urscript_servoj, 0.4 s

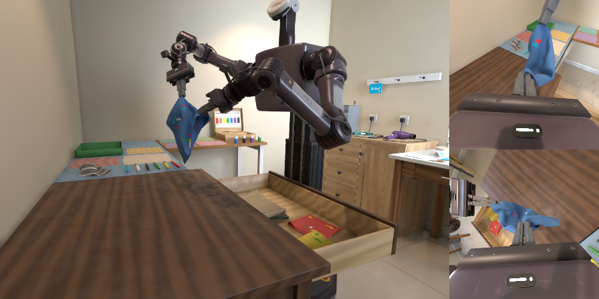R joints 136 54 -123 111 -52 32 -53, 501 -141 497, 18 48 -86, 54 -78 -33, 2. L joints 25 24 -10 114 -78 -12 52, 495 14 434, 31 -85 -42, -94 -32 -4, 2. Torso joints 745. Base. Camera 954 801 451, -57 -81 -17, -82 58 0
servoj([2.3750, 0.9498, -2.1410, 1.9410, -0.9128, 0.5518, -0.9280]) # right
rq_move(251) # right
servoj([0.4407, 0.4249, -0.1726, 1.9932, -1.3592, -0.2153, 0.9008]) # left
rq_move(251) # left
set_torso([0.745])
set_base([0.000, 0.000, 0.0000])

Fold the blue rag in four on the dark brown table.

servoj([2.3198, 1.0926, -2.1516, 2.0354, -0.8781, 0.4168, -1.0291]) # right
rq_move(255) # right
servoj([0.8202, 0.5809, -0.4485, 1.9025, -1.4657, -0.1217, 1.1511]) # left
rq_move(254) # left
set_base([0.000, 0.000, -0.0001])
